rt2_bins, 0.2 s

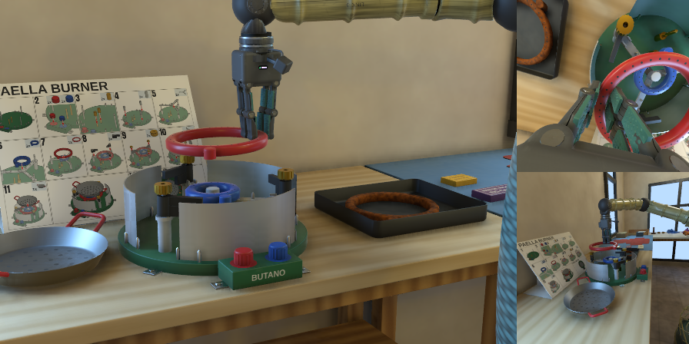R 799 -7 169, 0 -1 -100, 16 99 -1, 21. Base. Camera -290 748 406, 80 -55 -24, -57 -82 0

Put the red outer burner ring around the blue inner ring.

0 125 147 125 128 128 183 255 128 128 128
